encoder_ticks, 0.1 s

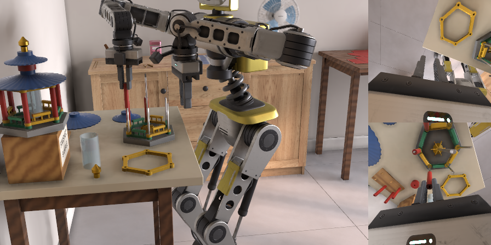R joints 107 18 -97 102 -75 85 33, 385 -11 999, 1 0 -100, -76 65 -1, 14. L joints 110 79 -94 128 103 -100 39, 320 310 1014, 0 0 -100, -17 -98 0, 22. Torso joints 389. Base. Camera 825 1357 1358, -41 -85 -33, -90 44 -2
3270,2249,943,3210,1198,3015,2425,14,3303,2949,975,3499,3215,908,2495,22,389,0,0,2048

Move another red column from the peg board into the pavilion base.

3263,2249,938,3213,1190,3008,2427,0,3303,2948,975,3499,3215,908,2495,22,389,0,0,2048
